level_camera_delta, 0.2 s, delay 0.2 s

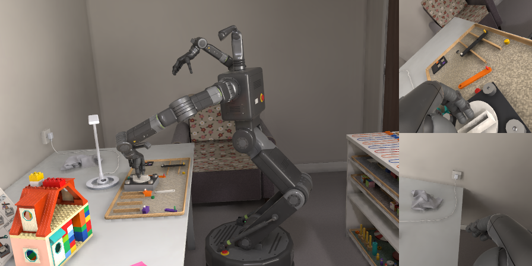R -123 218 2477, -12 91 -40, -96 0 29, 96, tips 15 -12 123, 21 106 124, 4 106 125, -13 107 122, -28 104 102. L -327 619 1751, 2 100 4, -16 4 -99, 22, tips 15 -28 124, 24 -65 125, 7 -65 126, -10 -40 66, -22 -39 60. Base. Camera 696, -2 24 97, 100 7 0

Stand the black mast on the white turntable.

R500500500 L500482500500500500501t500500500i500500500m500500500r500500500l501500500 B500500500
